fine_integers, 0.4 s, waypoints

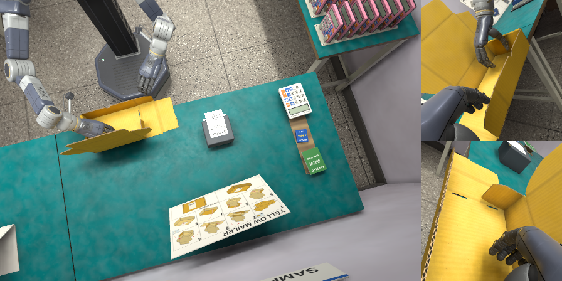R 624 -63 819, -1 -2 -100, 40 92 -2, 70, tips 15 4 124, 21 89 126, 4 90 125, -13 90 122, -28 91 108. L 465 191 871, 11 -14 -98, -69 70 -17, 96, tips 15 16 121, 21 -110 122, 4 -110 123, -12 -111 120, -28 -108 100. Base. Camera 1005 338 1937, -19 4 -98, 25 97 0
62419,-6317,81915,-6347,-30663,295,7004,1496,433,12422,2065,8918,12552,405,8956,12525,-1263,8978,12174,-2778,9146,10845,46470,19129,87065,-11716,28521,-2628,9600,1518,1615,12068,2082,-10995,12209,402,-11036,12300,-1244,-11120,11979,-2815,-10798,9986,0,0,0

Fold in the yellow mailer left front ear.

62350,-6390,78949,-6364,-30741,308,6999,1504,442,12425,2060,8911,12555,447,8989,12579,-1257,8951,12153,-2753,9122,10835,44565,19202,82140,-11646,28393,-2506,9551,1533,1582,12124,2085,-10935,12191,404,-11053,12297,-1238,-11137,11973,-2816,-10816,9986,-2,1,0
